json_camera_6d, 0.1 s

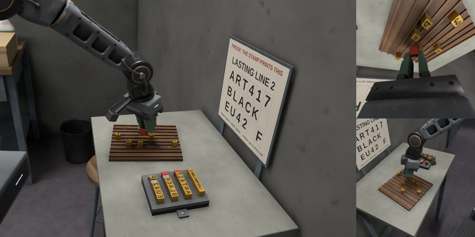R -89 17 891, 9 77 63, -80 -32 51, 15. Camera 1369, 8 -89 -45
{"arm": {"position": [-0.089, 0.017, 0.891], "rotation": [-0.597, 0.548, -0.585, -0.797, -0.325, 0.509], "gripper": 0.015}}

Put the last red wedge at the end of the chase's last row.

{"arm": {"position": [-0.085, 0.030, 0.867], "rotation": [-0.456, 0.596, -0.661, -0.889, -0.278, 0.363], "gripper": 0.000}}
